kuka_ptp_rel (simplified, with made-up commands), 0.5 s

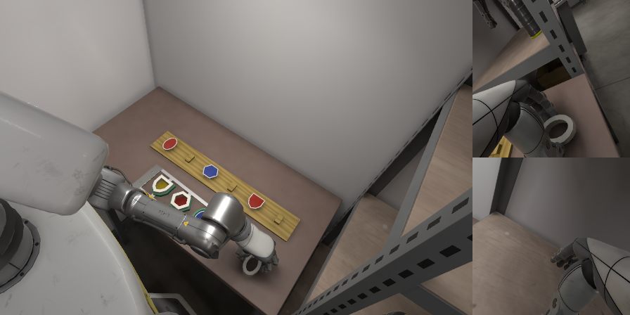R joints 10 54 -4 119 43 -80 28, 578 -456 219, 0 0 -100, 100 0 0, 104, tips 9 -10 133, 25 112 135, 7 113 135, -11 113 131. L joints 17 15 -64 115 14 -70 13, 400 -92 24, 0 0 -100, -47 88 0, 42, tips 13 -20 135, 26 -78 136, 7 -79 136, -11 -44 71. Torso joints 872. Camera 117 -184 869, 48 36 -80, 70 -70 10

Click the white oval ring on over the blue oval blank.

R: PTP_REL {A1 0.02, A2 0.00, A3 -0.03, A4 0.10, A5 -0.05, A6 -0.08, A7 0.08}
L: PTP_REL {A1 0.24, A2 6.26, A3 3.05, A4 10.22, A5 4.57, A6 -5.12, A7 -0.76}
L: GRIP(26.2)
L: SET_thumb({thumb_x 1.4, thumb_y -16.0, thumb_z -3.6})
L: SET_index({index_x -1.0, index_y 8.9, index_z -1.6})
L: SET_middle({middle_x 0.2, middle_y 8.7, middle_z -2.4})
L: SET_ring({ring_x 0.0, ring_y -0.1, ring_z -5.8})
